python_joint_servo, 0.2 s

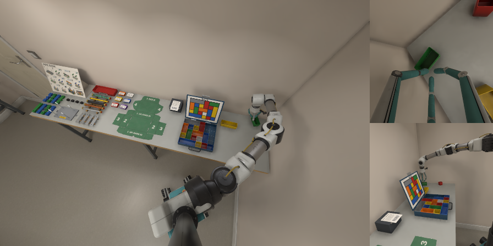R joints 82 81 -107 41 -90 65 69, 352 -882 939, -10 -32 -94, 24 91 -33, 17, tips 0 -15 199, 13 7 199, -13 8 199. Torso joints 471. Base. Head -25 60. Camera 36 -44 1979, 45 -20 -87, -43 -90 -1
arm.servo_j([1.427, 1.411, -1.874, 0.712, -1.579, 1.130, 1.210])
arm.gripper.move(0.017)
arm.move_thumb(0.000, -0.015, 0.199)
arm.move_index(0.013, 0.007, 0.199)
arm.move_middle(-0.013, 0.008, 0.199)
torso.move(0.471)
base.move(0.000, 0.000, 0.000)
head.move(-0.441, 1.053)

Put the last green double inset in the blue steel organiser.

arm.servo_j([1.403, 1.368, -1.912, 0.609, -1.521, 1.128, 1.274])
arm.gripper.move(0.016)
arm.move_thumb(0.000, -0.016, 0.199)
arm.move_index(0.013, 0.007, 0.200)
